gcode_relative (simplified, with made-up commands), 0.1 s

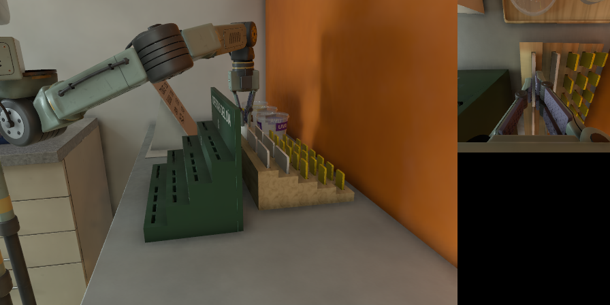R 776 -21 144, 0 0 -100, 94 -34 0, 4. Base. Camera 268 -890 359, 44 85 -30, 88 -47 -4

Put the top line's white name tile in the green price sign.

G91 G1 X0.0 Y-0.1 Z14.4 A0.0 B0.0 C0.0 S0.3
